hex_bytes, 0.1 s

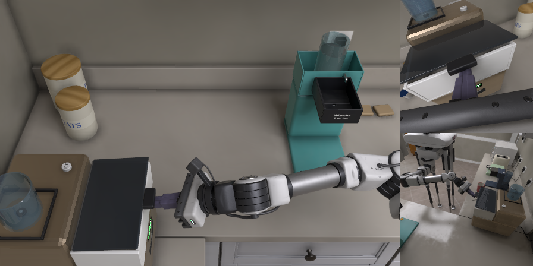R -101 756 492, -88 43 21, 23 0 97, 0. Camera 993, -1 73 68, 100 1 0

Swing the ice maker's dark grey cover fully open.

8AF7EE7D4800800800FFF
